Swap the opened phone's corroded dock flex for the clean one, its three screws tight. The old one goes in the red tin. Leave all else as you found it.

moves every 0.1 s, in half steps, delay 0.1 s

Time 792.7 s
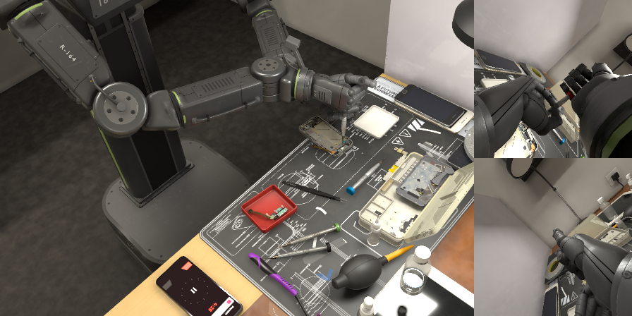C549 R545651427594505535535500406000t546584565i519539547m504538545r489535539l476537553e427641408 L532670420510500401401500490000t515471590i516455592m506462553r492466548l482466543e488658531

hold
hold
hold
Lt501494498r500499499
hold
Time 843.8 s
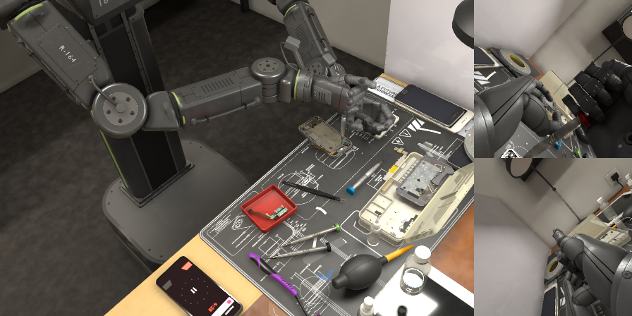C549 R544652426594505535535500406000t546584565i519539547m504538545r489535539l476537553e427641408 L541670411481500402402500519013t514479591i514443591m505464563r492466556l482467550e505650525

hold
L500498500
hold
hold
hold
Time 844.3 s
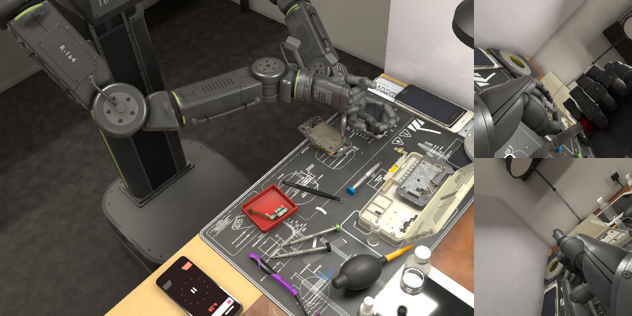C549 R544652426594505535535500406000t546584565i519539547m504538545r489535539l476537553e427641408 L543670411481500402402500519012t514478591i514443591m505464563r492466556l482467550e505649525

hold
hold
hold
hold
hold
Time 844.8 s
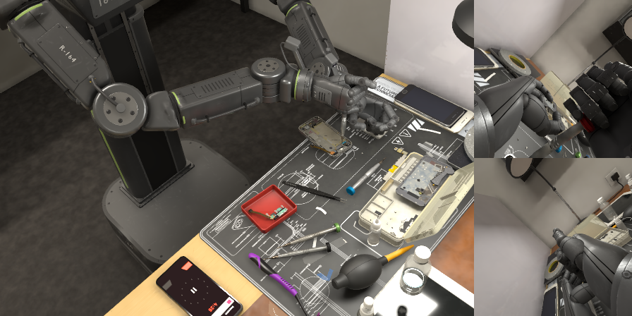C549 R544652426594505535535500406000t546584565i519539547m504538545r489535539l476537553e427641408 L543670411481500402402500519012t514478591i514443591m505464563r492466556l482467550e505649525

hold
hold
hold
hold
hold
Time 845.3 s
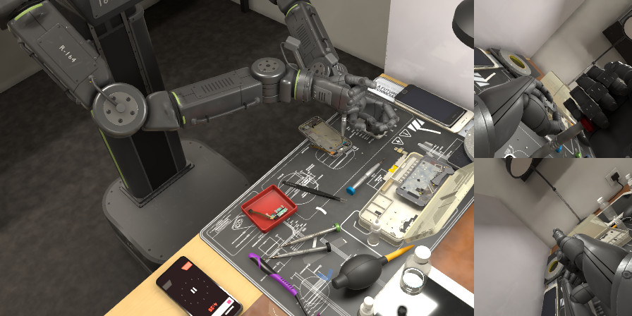C549 R544652426594505535535500406000t546584565i519539547m504538545r489535539l476537553e427641408 L543670411481500402402500519012t514478591i514443591m505464563r492466556l482467550e505649525

hold
hold
hold
hold
hold
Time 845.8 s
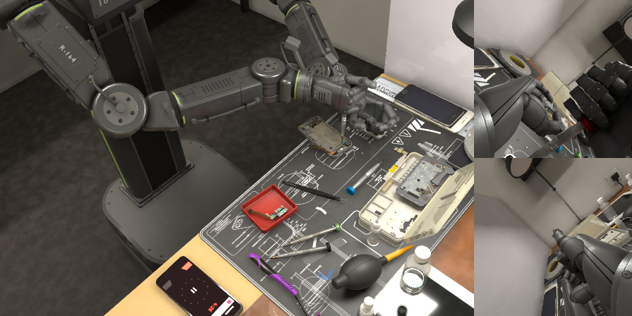C549 R544652426594505535535500406000t546584565i519539547m504538545r489535539l476537553e427641408 L543670411481500402402500519012t514478591i514443591m505464563r492466556l482467550e505649525

hold
hold
hold
hold
R498498500
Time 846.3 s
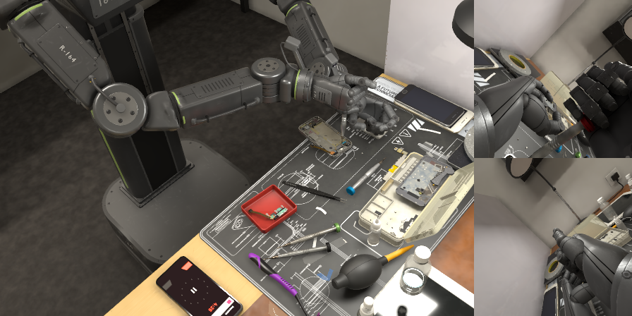C549 R544652426594505535535500406000t546584565i519539547m504538545r489535539l476537553e427641408 L543670411481500402402500519012t514478591i514443591m505464563r492466556l482467550e505649525

R498496500
hold
R496496500
hold
hold
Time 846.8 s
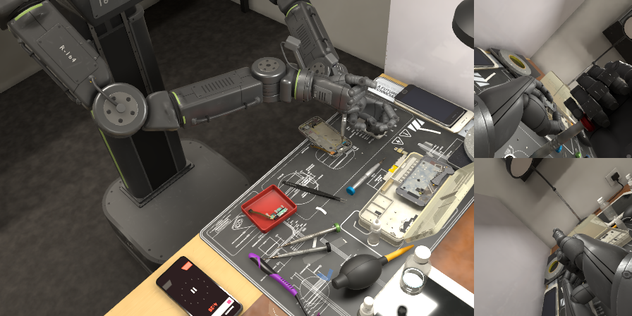C549 R545651426594505535535500406000t546584565i519539547m504538545r489535539l476537553e427641408 L543670411481500402402500519012t514478591i514443591m505464563r492466556l482467550e505649525

hold
hold
hold
hold
hold
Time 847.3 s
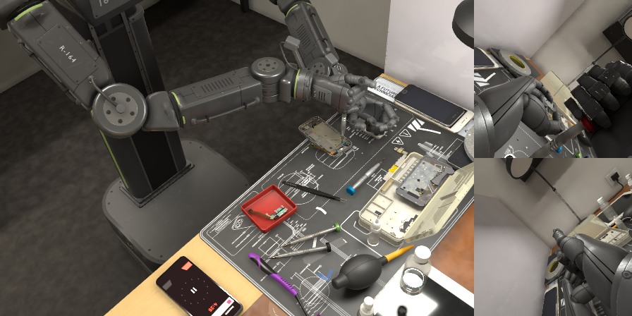C549 R544651426594505535535500406000t546584565i519539547m504538545r489535539l476537553e427641408 L543670411481500402402500519012t514478591i514443591m505464563r492466556l482467550e505649525

hold
hold
hold
hold
hold
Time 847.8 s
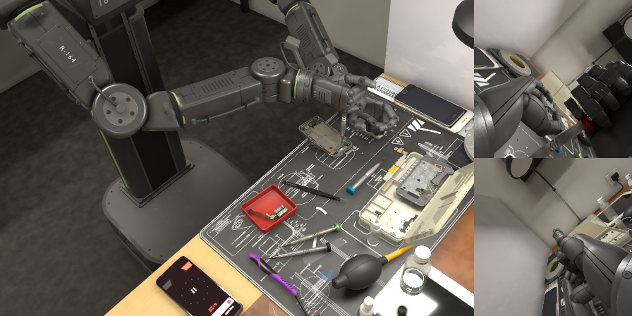C549 R544651426594505535535500406000t546584565i519539547m504538545r489535539l476537553e427641408 L543670411481500402402500519012t514478591i514443591m505464563r492466556l482467550e505649525

hold
hold
hold
hold
hold
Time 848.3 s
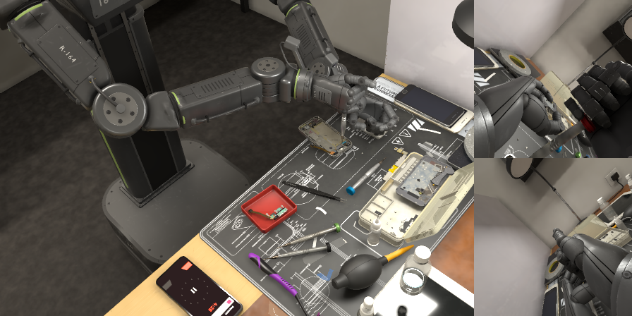C549 R544651426594505535535500406000t546584565i519539547m504538545r489535539l476537553e427641408 L543670411481500402402500519012t514478591i514443591m505464563r492466556l482467550e505649525

hold
hold
hold
hold
hold
